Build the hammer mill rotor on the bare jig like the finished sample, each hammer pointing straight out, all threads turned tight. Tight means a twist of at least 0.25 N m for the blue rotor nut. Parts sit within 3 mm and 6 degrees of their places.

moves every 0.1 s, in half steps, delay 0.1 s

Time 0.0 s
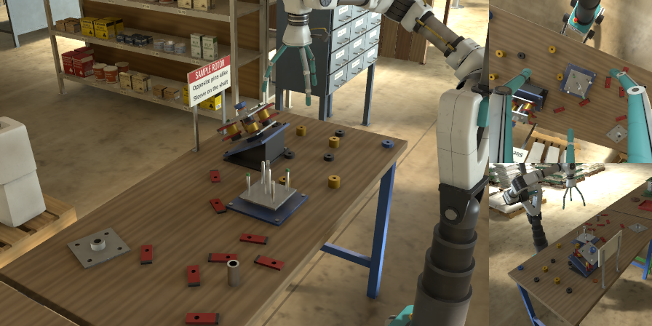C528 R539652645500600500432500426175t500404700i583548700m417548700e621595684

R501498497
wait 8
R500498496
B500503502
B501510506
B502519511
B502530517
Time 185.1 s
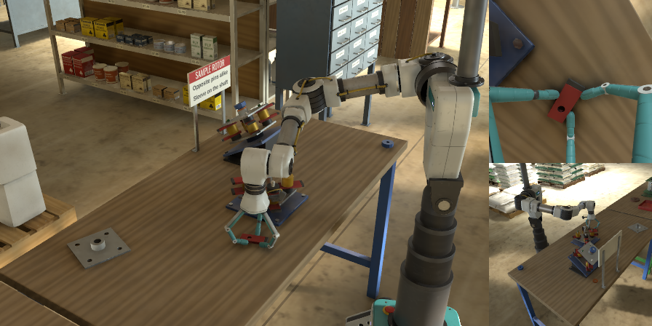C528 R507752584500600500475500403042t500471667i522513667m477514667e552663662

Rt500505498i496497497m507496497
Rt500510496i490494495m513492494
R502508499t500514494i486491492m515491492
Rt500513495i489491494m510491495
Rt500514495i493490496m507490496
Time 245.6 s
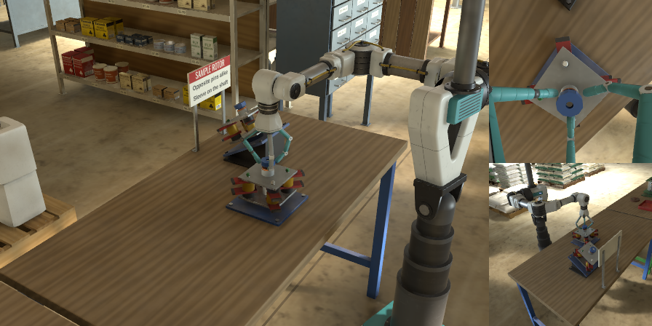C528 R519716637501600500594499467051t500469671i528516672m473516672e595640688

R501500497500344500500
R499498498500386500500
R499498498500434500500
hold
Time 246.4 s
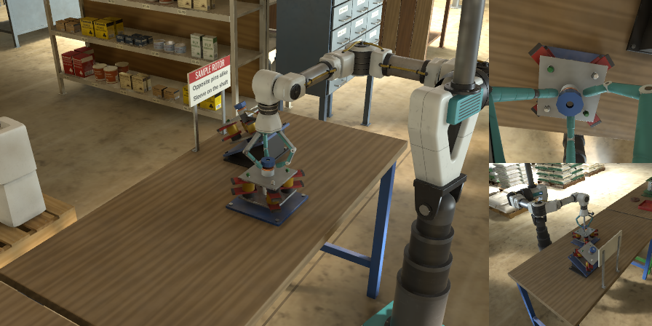C528 R519716637501600500582499558051t500469671i528516672m473516672e595641688

Rt500504497i496498496m504497496
Rt500504497i496498497
Rt500499500i497498499m503498499
R502498499500510500500i495497499m505497499
R502498499501550502500i499499500m504497500
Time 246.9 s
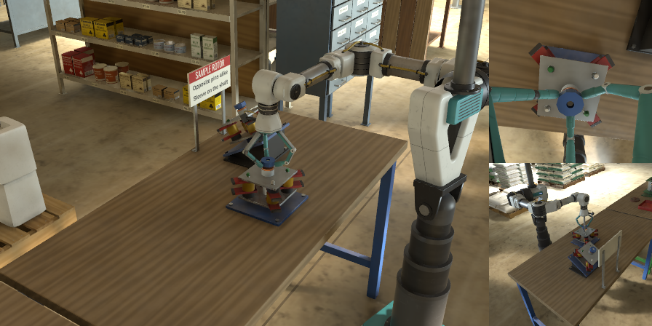C528 R519716637501600501582499558043t500471669i524514668m477513668e595641688

R501498497501596502500i499499499m501500500e500498500
R501498497500634500500t500508496i491496495m508495495
R498498496500652500500t500515492i483491490m516491490
R499500498500660500500t500519490i479489488m520487487e500498500
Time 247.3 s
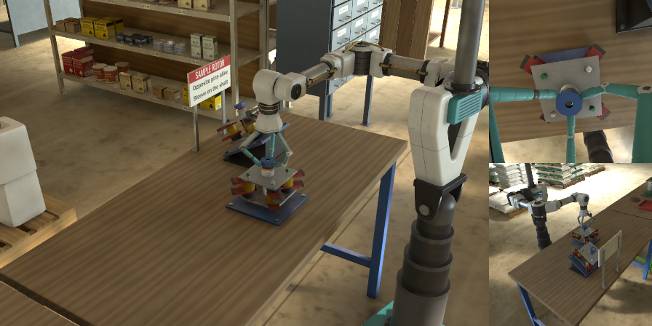C528 R519716638501600500598499521040t500471668i522512667m479513668e595641688

R499498498500662500500t500517492
R500498500500664500500
R500498500500664500500e501496502
R498498501500664500500
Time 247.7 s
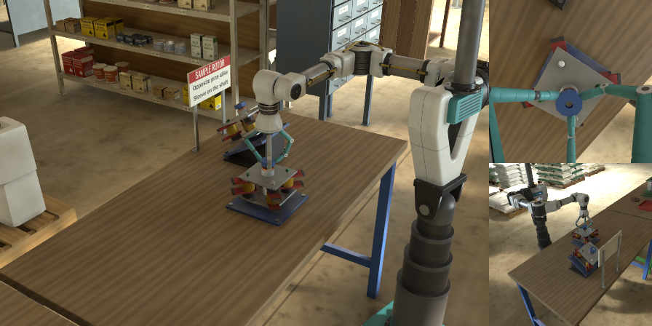C528 R519716637501600499579499439038t500473667i521512666m479514667e596641688

R501498502500664500500
R501498502500664500500e502494504
R502498504500666500500
R504498503502666499500
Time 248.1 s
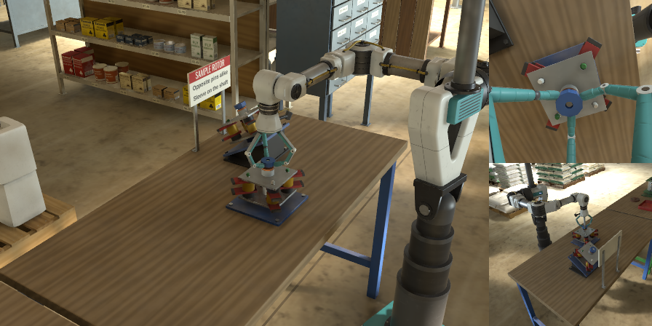C528 R519716637500600498502498400038t500473667i521513666m479514667e596640689

R504498503502664499500e504494503
R505498502500664500500
R505498502500664500500
R505498502500664500500e500494500
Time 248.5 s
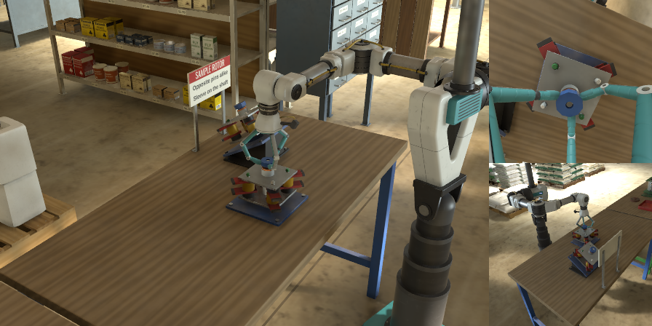C528 R518716637499600499423499436038t500474666i521513666m479514667e596639689

R507498501500664500500
R507498501500664500500
R507498501500664500500t500514493m521485487e499492498
R508498498500664500500
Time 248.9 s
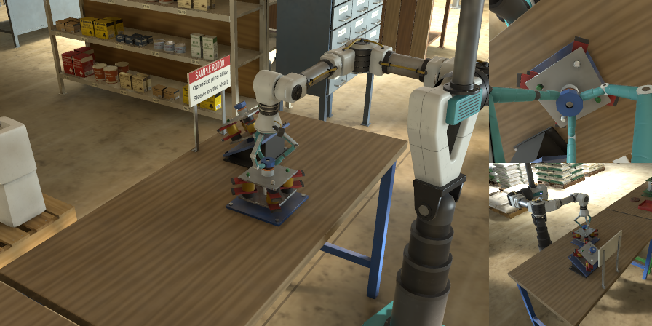C528 R518716637499600500400499509038t500474666i521513666m479515667e596639689

R508498498500664500500
R507498496500664500500e498494496
R507498496498664501500e496492496
R506498495498664501500e499492498
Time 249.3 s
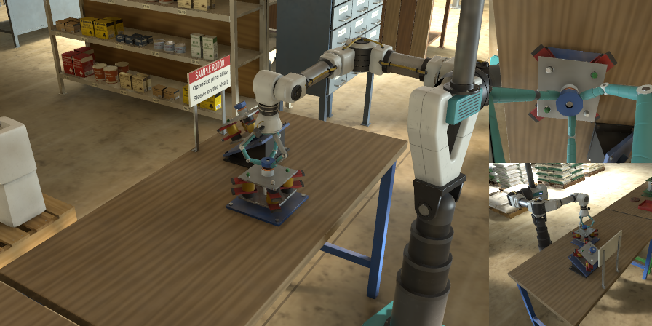C528 R518716638500600501454499589038t500474667i521513666m480514667e596638688

R504498496500656500500e498494496
R504498496500614500500
R504498494500566500500
hold
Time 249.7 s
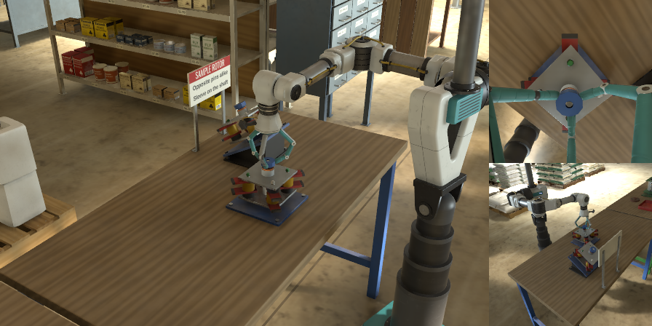C528 R519716638501600501535499594038t500473667i521512666m480514667e595636688

hold
hold
hold
Rt500511495i484492492m515489491
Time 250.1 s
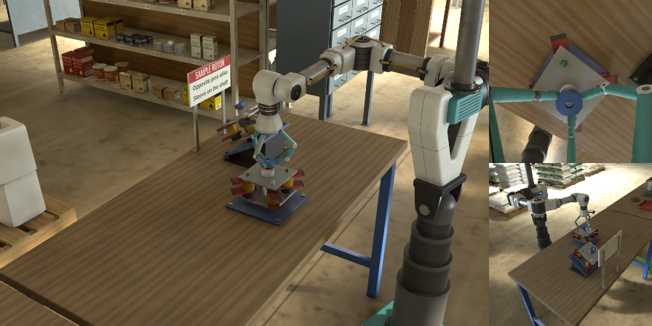C528 R519716638501600501547499588038t500473667i521512666m480514667e595636688

Rt500504499i494497498m506496498
R502498495500496500500t500499500i500500501m500500501
R502498495500488500500t500499500i501500500m499500500
R502498495500448500500t500498501i501501500m498501500
R502498495500402500500t500498503i502501499m497501499
R501498497500366500500t500496508i503501500m497502500e501504502
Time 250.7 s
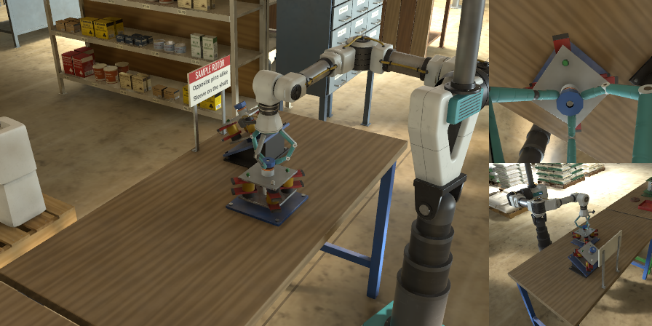C528 R519716638500600501540499592042t500471667i523514667m479515667e595636688

R501498497500346500500t500498504
R499498498500340500500t500500499
R499500498500338500500t500501497i502501504m497501504
R499500498499336498500m497500504e500508500
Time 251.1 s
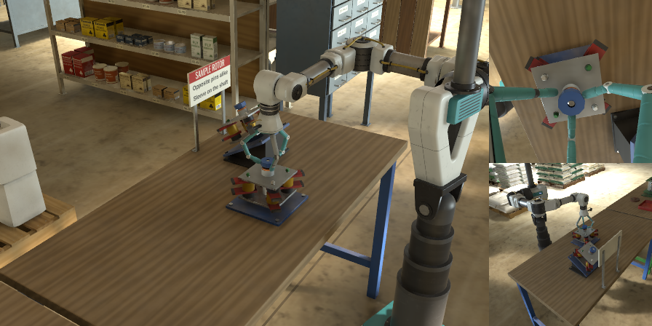C528 R519716637500600501465499594048t500468672i526515667m476517667e596637688

R501500497499336498500i501500503
R501498497500336500500
R501498497500336500500t500500501e500502500
R501498497500336500500
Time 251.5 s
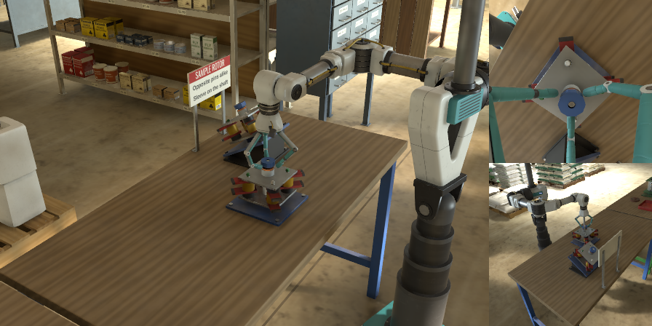C528 R519716637500600500405500531051t500469671i528516671m473517671e596639688

R499498498500336500500m499499500
R500498496500336500500
R499498498500336500500t500499500e500504500
R501498497502336499500
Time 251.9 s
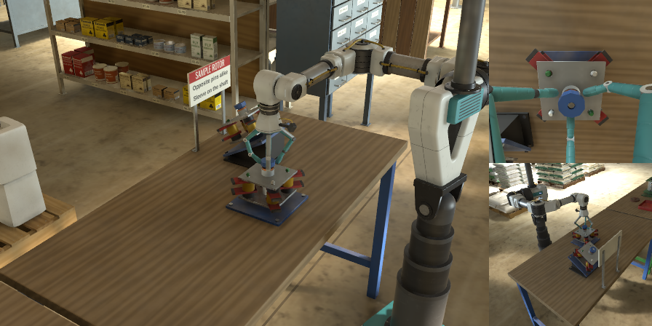C528 R519716637500600499416500445051t500469672i528516671m472516671e596639689

R501498497503336501500
R501498497501336502500
R501498497500336500500e500502500
R500498500500336500500
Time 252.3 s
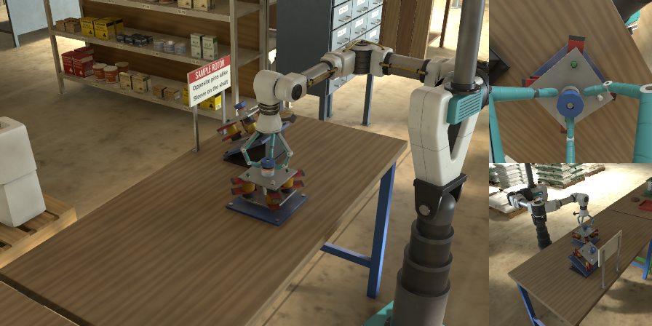C528 R519716637500600500490500400051t500468672i528516671m472516671e596640688

R499498498502336499500
R501500497500336500500e500502500
R501500497500336500500
R501498497500336500500
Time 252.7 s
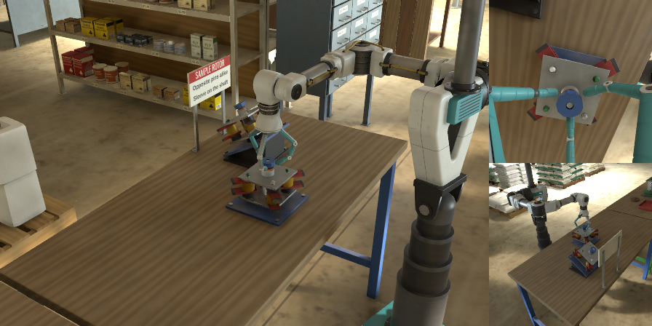C528 R519716638500600500572500430051t500468672i528516671m472516671e596640688

R501498497501336502500e501502502
R500498496501336502500
R501498497500346500500
R499498498500386500500
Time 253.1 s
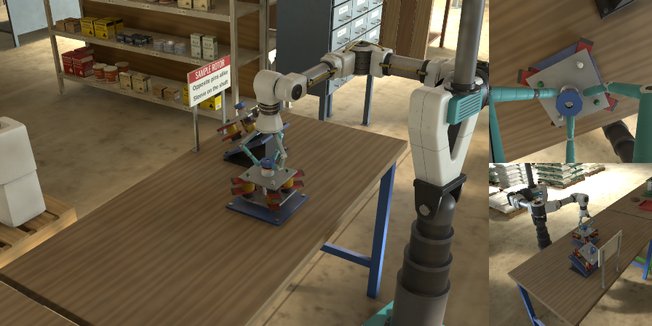C528 R519716637500600500599500512051t500468672i528516671m472516671e596641689

R499498498500434500500
hold
hold
hold
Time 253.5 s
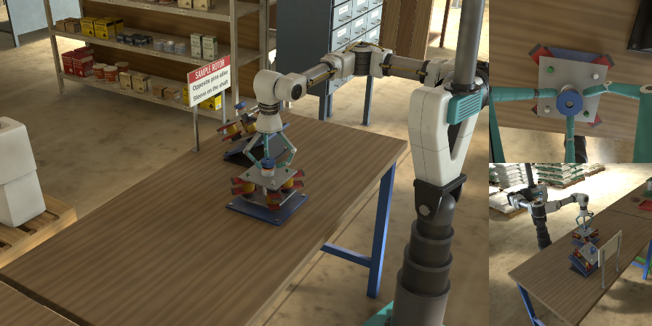C528 R519716638500600500582500558051t500468672i528516671m472516671e596641689

hold
Rt500503496i497499497m503499497
Rt500505496i495498497m505498497
R501498497500502500500t500505497i496498497m504498497
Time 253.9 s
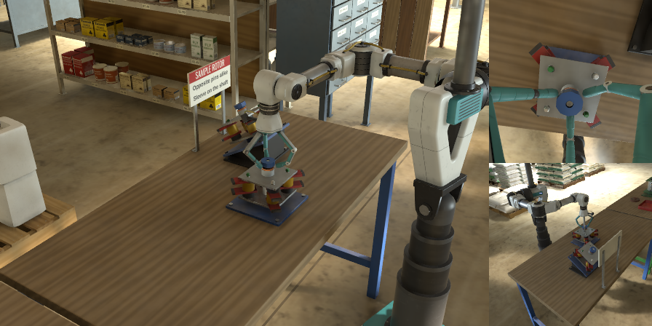C528 R519716638500600500581500559048t500470669i526515669m474515669e596641689

R501498497500510500500t500499500i497498499
R501498497500550500500i495497499m505497499e499496498
R501498497500596500500i499500500
R501498497500634500500m500499500
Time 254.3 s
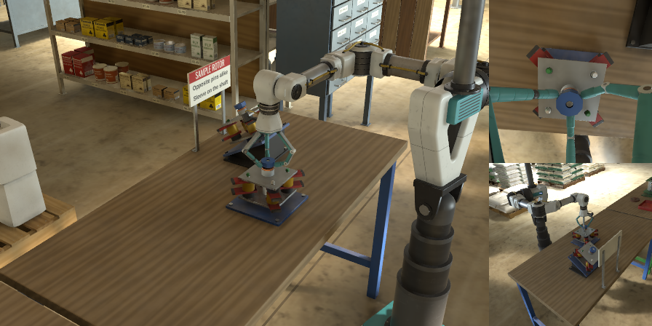C528 R519716638500600500588500547042t500470669i523513668m478513668e596641689

R500500496500654500500t500507497i492496496m507495496e500496500
R499500498500662500500t500514493i484491491m514490491
R497500499500664500500t500519490i480488488m521486487
R499498498500664500500
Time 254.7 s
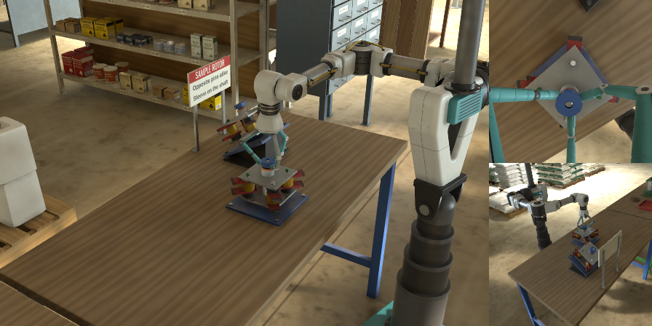C528 R519716637500600499595500468038t500472667i519513666m479514667e596641689

R500496500502664499500i482488490e499496498
R498496501500664500500
R499496503500664500500
R501496502500664500500e500494500
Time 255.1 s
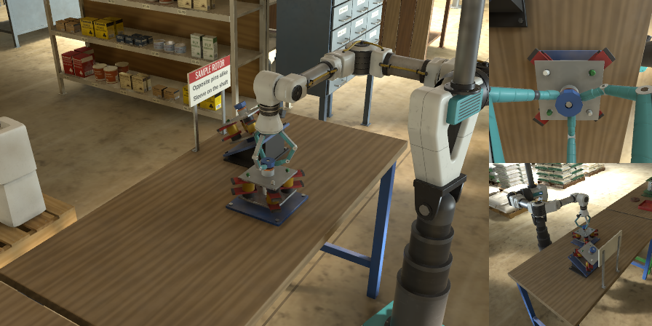C528 R519717637500600500535500406037t500473666i519513666m480514667e596640688

R502496504500664500500
R502496504500664500500
R504496503500664500500e500494500
R504496504500666500500
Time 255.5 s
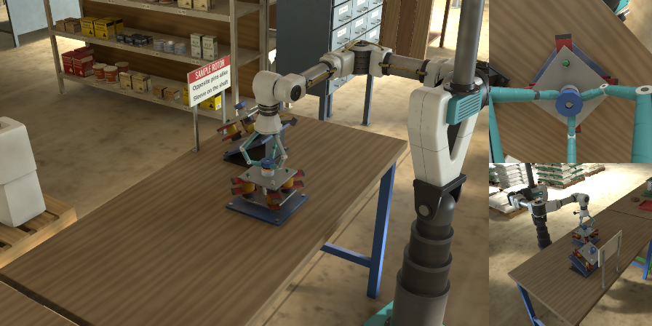C528 R518717637500600500449500414037t500473666i519513666m480514667e595640688

R506496504500666500500
R506496504500664500500e501494502
R507496501500664500500
R507496501500664500500t500515493i482487489
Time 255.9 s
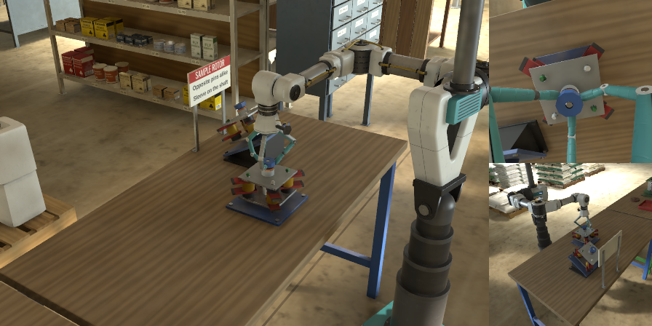C528 R518717637500600500401500486037t500473666i520513666m480514667e595639688

R509496500500664500500
R508496498500664500500e501494502
R508496498502664499500e499490498
R507496496502664499500e499490498
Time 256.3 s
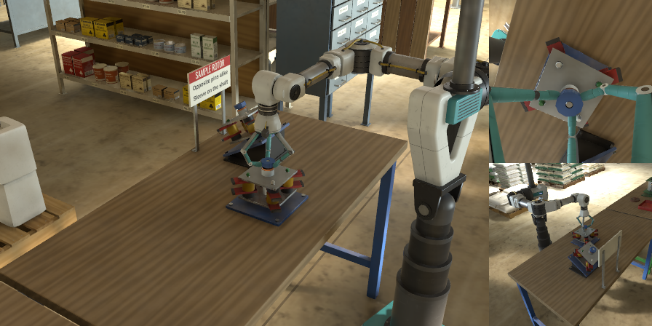C528 R518717638500600499427501569037t500473666i520513666m481514667e596639688

R507496496500664500500e500494500
R506496495501664502500e500496500
R504496496500656500500e499492498
R504496494500614500500
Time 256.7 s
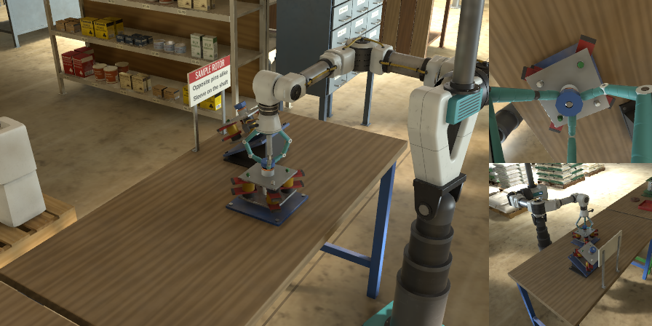C528 R519717638500600500508500600037t500473667i520513666m481514667e596637688

R504496494500566500500
R502496495i480489489m518485488
hold
hold
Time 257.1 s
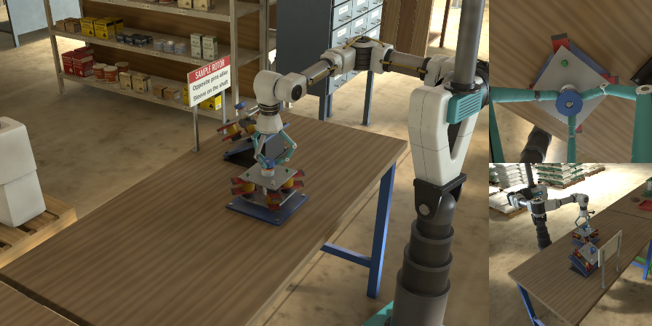C528 R519717638500600500546500589037t500472667i520512666m481514667e596637688

hold
Rt500512494i485491492m514488491
Rt500504499i494497498m505496498
R502496495500498500500t500499500i500500501m500500501
R502496495500488500500t500499500i501501500m499501500
R500498496500448500500t500498502i501501500m499500500
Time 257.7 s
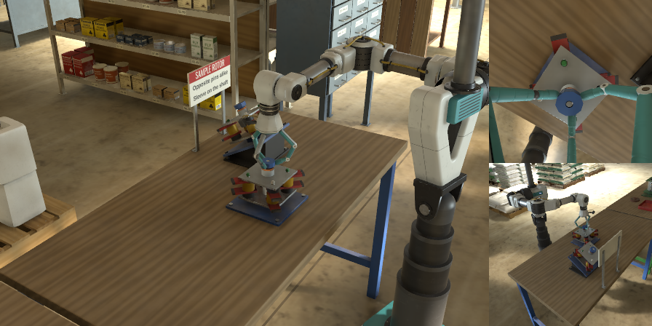C528 R519717638500600500546500589040t500471667i521513667m480515668e596636688

R500500496502402499500t500498505i501501499m498501499
R500500496502366499500t500497509i503501500m497501500
R500498496502348499500t500499503i503500499e499506498
R501498497500340500500t500501498
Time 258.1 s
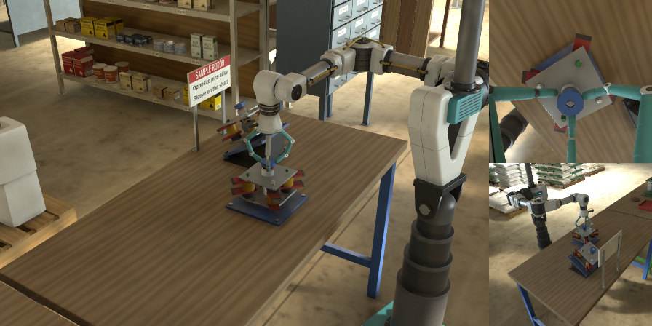C528 R519717638500600500507500600046t500468673i524516667m478516667e596638688

R499498498500338500500
R499498498500336500500i502501504m497501504e500506500
R501498497500336500500i501501505
R501498497500336500500
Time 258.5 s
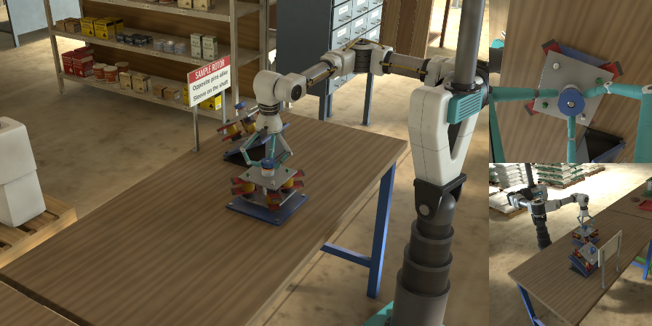C528 R519717638500600500421500561049t500469671i527516669m475517670e596639688

R501498497500336500500t500499500m499500500e500504500
R499500498500336500500m499499500
R499498498500336500500i501500500
R501498497500336500500e500504500
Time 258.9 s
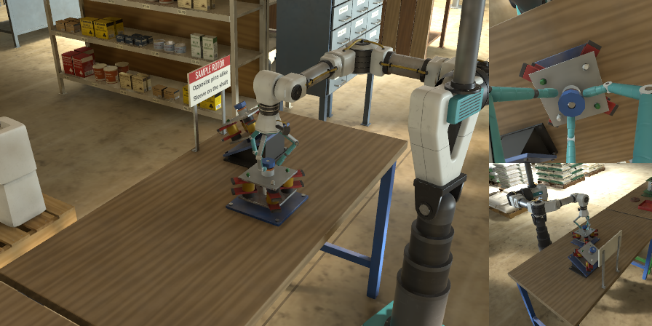C528 R519717638500600500403500476051t500468671i527516671m473516671e596639688

R501498497501336502500
R501498497501336502500
R501498497503336501500e500502500
R501498497502336499500
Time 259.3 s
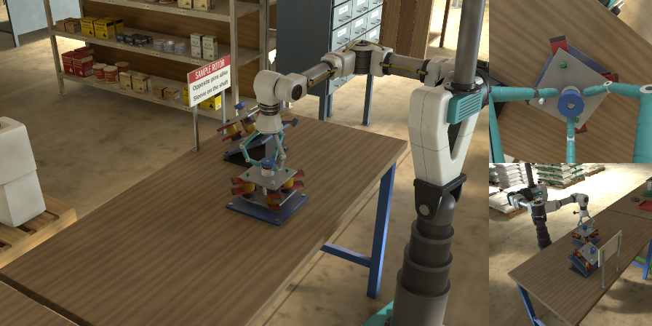C528 R519716637500600499458499409051t500468671i528516671m473516671e596640689

R501500497502336499500
R499500498500336500500e500502500
R499500498500336500500
R499498498500336500500
